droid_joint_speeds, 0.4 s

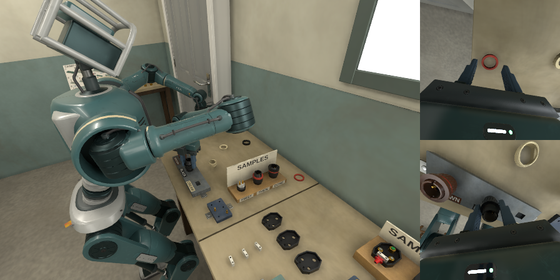R joints 98 11 -112 122 -93 69 -111, 278 -2 53, -1 0 -100, 65 -76 0, 39. L joints 99 50 -120 100 -88 67 -135, 463 265 33, 0 0 -100, -5 -100 0, 54. Torso joints 340. Base. Camera 103 -684 598, 33 79 -53, 90 -43 -8

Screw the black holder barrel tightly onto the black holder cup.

[-0.05, 0.02, 0.03, 0.00, -0.03, 0.05, 2.02, 0.69, 0.00, 0.00, 0.00, 0.00, 0.00, 0.00, 0.00, 0.51, 0.001, 0.000, 0.000, 0.000]
